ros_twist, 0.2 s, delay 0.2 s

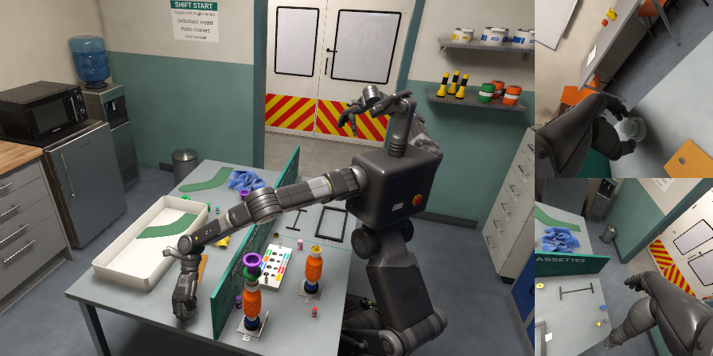R 416 -130 392, 0 0 -100, 100 0 0, 96, tips 15 -12 123, 21 106 124, 4 106 125, -13 107 122, -28 104 102. L 35 808 38, -17 -15 -97, 68 -73 0, 43, tips 14 -18 124, 24 -75 125, 6 -76 125, -10 -41 60, -22 -40 55. Base. Camera -757 961 1009, 75 -42 -50, -47 -88 3

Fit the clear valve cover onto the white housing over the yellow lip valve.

right_twist: {linear: {x: -0.002, y: -0.001, z: 0.001}, angular: {x: 0.00, y: 0.00, z: 0.00}}
right_gripper: {position: 0.096}
right_thumb: {thumb_x: 0.000, thumb_y: 0.000, thumb_z: 0.000}
right_index: {index_x: 0.000, index_y: 0.000, index_z: 0.000}
right_middle: {middle_x: 0.000, middle_y: 0.000, middle_z: 0.000}
right_ring: {ring_x: 0.000, ring_y: 0.000, ring_z: 0.000}
right_little: {little_x: 0.000, little_y: 0.000, little_z: 0.000}
left_twist: {linear: {x: 0.001, y: -0.005, z: -0.012}, angular: {x: 0.22, y: -0.26, z: -0.02}}
left_gripper: {position: 0.060}
left_thumb: {thumb_x: 0.000, thumb_y: 0.000, thumb_z: 0.000}
left_index: {index_x: 0.000, index_y: 0.000, index_z: 0.000}
left_middle: {middle_x: 0.000, middle_y: 0.000, middle_z: 0.000}
left_ring: {ring_x: 0.000, ring_y: -0.001, ring_z: 0.008}
left_little: {little_x: 0.000, little_y: 0.000, little_z: 0.005}
cmd_vel: {linear: {x: 0.000, y: 0.000}, angular: {z: 0.00}}
